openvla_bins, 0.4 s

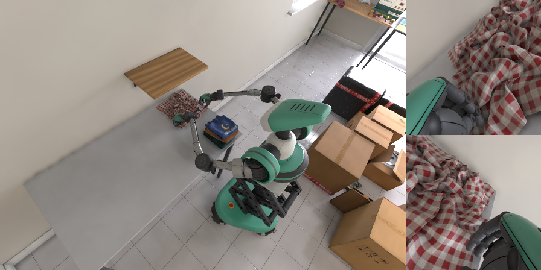R 4 -235 1662, -17 54 82, -73 -63 27, 22, tips 15 28 124, 21 65 125, 4 65 125, -12 66 122, -28 67 109. L -166 -83 1545, -12 57 81, 73 60 -31, 0, tips 14 -59 116, 22 -48 123, 4 -51 124, -12 -49 121, -27 -51 109. Base. Camera 1225, 11 -58 -80

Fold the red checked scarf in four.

129 131 131 131 126 130 92 128 124 128 128 132 128 128 131 128 128 131 128 128 132 128 128 128 128 128 128 128 0 128 128 128 128 128 128 128 128 128 128 128 128 128 128 128 128 128 128
